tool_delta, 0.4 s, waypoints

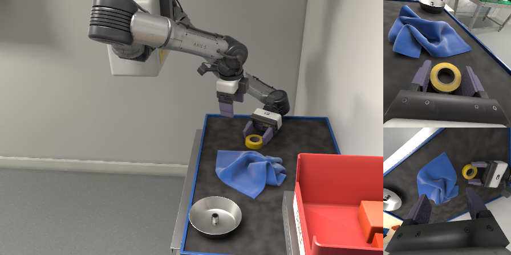R 99 533 988, 6 99 12, 45 -13 88, 71. L 191 708 1083, -58 31 -76, -80 0 61, 61. Base. Camera 1699, -2 52 85, 100 4 0

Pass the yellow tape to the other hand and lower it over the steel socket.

R485524517500500500500 L526500492500500500490 B500500500
